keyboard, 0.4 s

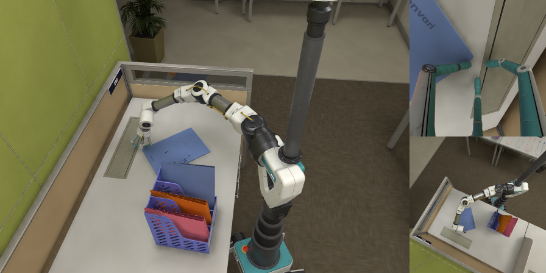R -458 1433 1253, -32 93 20, -80 -37 48, 37, tips 0 -23 198, 23 13 200, -23 13 199. Base. Camera 1452, -3 74 67, 100 4 0

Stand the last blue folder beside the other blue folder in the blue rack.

> d36 s68 q4 j1 z5 thumb 0 -3 1
